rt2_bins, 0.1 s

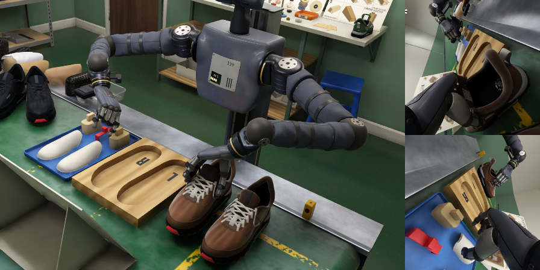R 534 -186 886, 49 1 -87, -2 100 0, 38, tips 15 10 125, 16 82 126, 6 44 74, -10 40 66, -22 39 59. L 557 259 903, 42 2 -91, -2 100 1, 80, tips 16 -1 125, 21 -96 125, 4 -96 125, -12 -90 122, -27 -93 108. Base. Camera 1322 758 1608, -71 -49 -51, -61 79 9

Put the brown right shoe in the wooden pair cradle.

0 128 128 128 128 128 128 141 128 128 128 128 128 128 128 128 128 128 128 128 128 128 128 128 125 138 128 128 128 83 128 128 128 128 128 128 128 128 128 128 128 128 128 128 128 128 128 128
